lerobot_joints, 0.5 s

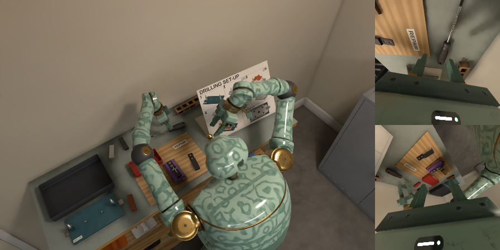R joints 137 47 -65 121 -79 97 -4, 350 -81 282, 11 55 -83, -91 39 14, 55. L joints 128 4 -114 49 -72 98 85, 627 6 102, -10 -30 -95, 97 -24 -3, 50. Torso joints 189. Base. Camera -222 366 1269, 53 -29 -79, -55 -83 -6
{"right_j1.pos": 136.9, "right_j2.pos": 46.5, "right_j3.pos": -65.3, "right_j4.pos": 121.4, "right_j5.pos": -78.9, "right_j6.pos": 96.7, "right_j7.pos": -4.0, "right_grip.pos": 50, "left_j1.pos": 127.7, "left_j2.pos": 3.8, "left_j3.pos": -114.3, "left_j4.pos": 49.2, "left_j5.pos": -71.5, "left_j6.pos": 98.3, "left_j7.pos": 84.8, "left_grip.pos": 45, "t1.pos": 189.3, "forward.pos": 0.0, "left.pos": 0.0, "turn_left.pos": 0.0}

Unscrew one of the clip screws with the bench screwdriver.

{"right_j1.pos": 136.8, "right_j2.pos": 46.5, "right_j3.pos": -65.3, "right_j4.pos": 121.4, "right_j5.pos": -78.8, "right_j6.pos": 96.7, "right_j7.pos": -4.0, "right_grip.pos": 50, "left_j1.pos": 120.1, "left_j2.pos": -0.2, "left_j3.pos": -115.3, "left_j4.pos": 41.4, "left_j5.pos": -72.5, "left_j6.pos": 94.4, "left_j7.pos": 83.5, "left_grip.pos": 45, "t1.pos": 189.3, "forward.pos": 0.0, "left.pos": 0.0, "turn_left.pos": 0.0}
